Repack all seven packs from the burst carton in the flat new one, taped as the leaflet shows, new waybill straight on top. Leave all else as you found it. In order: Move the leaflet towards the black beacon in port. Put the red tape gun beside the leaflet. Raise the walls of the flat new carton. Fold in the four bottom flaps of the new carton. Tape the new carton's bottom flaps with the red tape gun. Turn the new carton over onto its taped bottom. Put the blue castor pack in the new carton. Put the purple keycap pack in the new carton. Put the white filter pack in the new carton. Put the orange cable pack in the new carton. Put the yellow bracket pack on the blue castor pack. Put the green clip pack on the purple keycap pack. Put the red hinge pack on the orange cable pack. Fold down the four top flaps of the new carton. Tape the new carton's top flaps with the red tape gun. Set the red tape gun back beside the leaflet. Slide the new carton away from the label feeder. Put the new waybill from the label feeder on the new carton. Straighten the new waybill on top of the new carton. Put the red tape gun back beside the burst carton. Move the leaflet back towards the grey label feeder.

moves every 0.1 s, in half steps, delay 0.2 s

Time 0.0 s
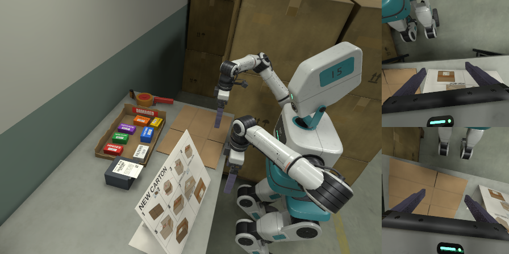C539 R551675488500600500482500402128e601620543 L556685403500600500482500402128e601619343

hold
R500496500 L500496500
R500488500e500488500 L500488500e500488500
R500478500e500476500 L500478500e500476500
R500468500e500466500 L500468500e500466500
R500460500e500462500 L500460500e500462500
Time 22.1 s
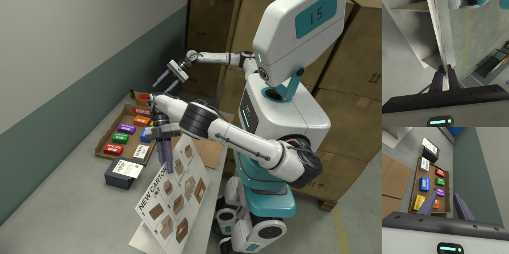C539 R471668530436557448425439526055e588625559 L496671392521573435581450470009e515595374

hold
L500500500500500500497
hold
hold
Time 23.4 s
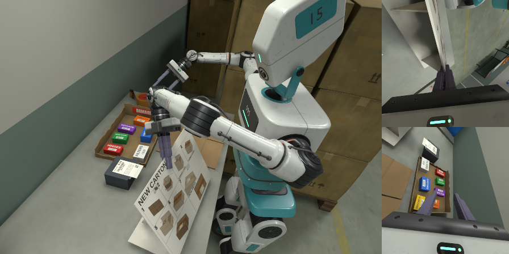C539 R471668530436557448425439526055e588625559 L496665392521574436581450470003e516591373

hold
R496512529488510497500 L461476483505518498500e508478486
R491522557477520497500e497492501 L424454465512536497500e515454474
R488526569473526497500e495488502 L405450457516542498500e516452463
R488526569476528496500e493488501 L401460456513544499500e509470458
R488526569476530496500e491490501 L398470454509546499500e505486459
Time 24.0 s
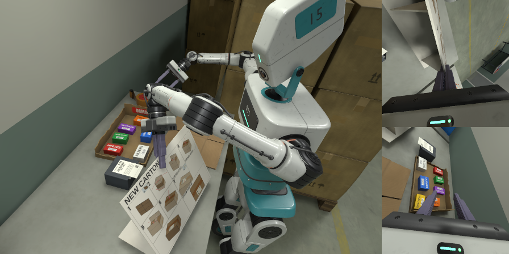C539 R470671536433553448426443537055e588624559 L488660388514577437575451456003e517587370

R489526571476532496500e491492501 L397478456508546501500e502494460
R489526571476534494500e488492502 L397484456506544501500e499506456
R489528571478536491500e484494502 L398488454504544500500
R489532571477540488500e486496503 L396494453504546502500
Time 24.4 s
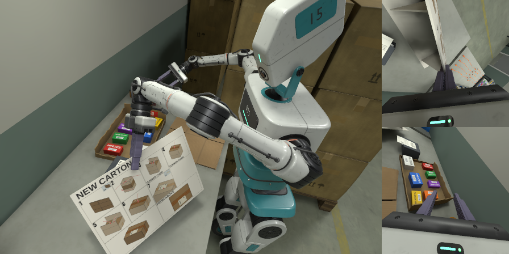C539 R467677551424546454436455562055e586622559 L466654378492582443555456429003e519582361

R489532571476542485500 L395496455503546503500
R491534572478544486500 L397500456500546504500
R492536570479546489500 L397502456498546506500
R493536567480546491500 L396506458495546507500
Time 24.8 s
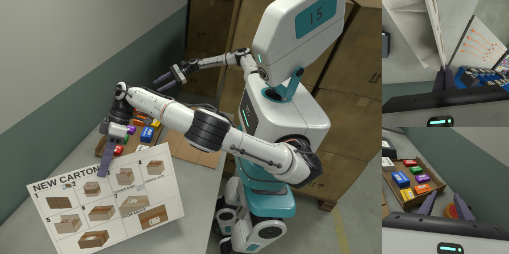C539 R464683567417546470454474585055e583621559 L443652368472583452528460413003e518585351

R493534562483544495500 L396512458495544507500e492532483
R494534554484540497500 L400526459492544508500e492540483
R495534548486536498500 L405536462492544509500e489548485
R496534540490528498500 L420552468491542511500e488552482
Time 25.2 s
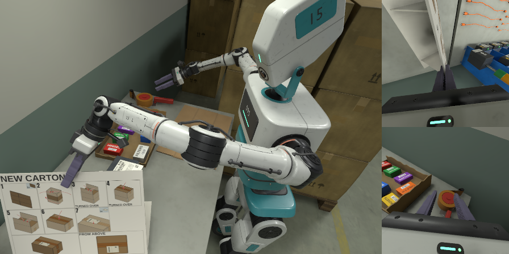C539 R462691582413549491485491598055e579620559 L420653358453581464498458409003e516592345

R497532532494520499500 L437562475489536511500e491554485
R498532519497512501500 L464560487493522506500e491544496
R500532511 L486548498499508502540
R500530504500500500500 L498526504500500500540
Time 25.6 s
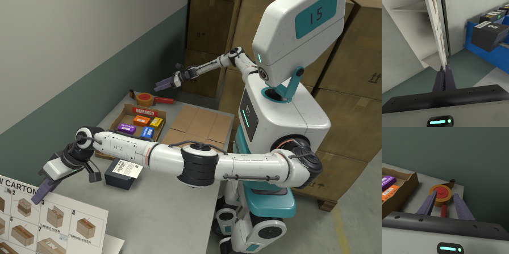C539 R461698591414550506506500600055e574621558 L402664350437574476474450417003e514603341

R499526502 L501510503498498499540
R499516502 L502498501498500499540
L504502502500500500532
L502502501
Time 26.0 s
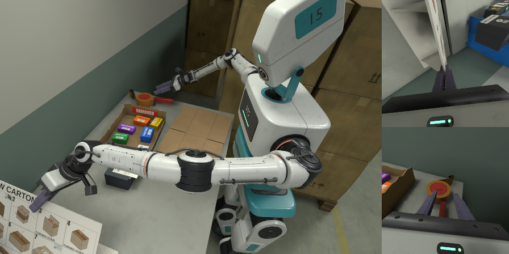C539 R461705592414550507508500600055e569623557 L400671349435573477472449418013e513607341

hold
hold
hold
R503528497 L504474515
R504558495 L510448528
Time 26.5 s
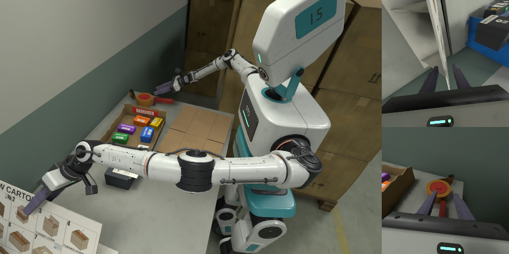C539 R461706592414550507508500600055e568624557 L400671350435573477472449418045e513607341

R502568496 L514438534
R500564500 L516442533
R500552500 L525442528e511454500
R503540499 L534446523
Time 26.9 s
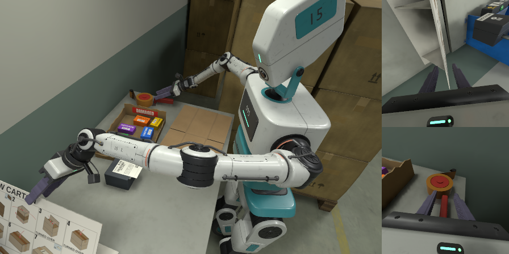C539 R462716592414550507508500600055e562629555 L402662355435573477472449419045e514602341

R502520501 L546454513
R500506500 L551464507
L534480502
hold
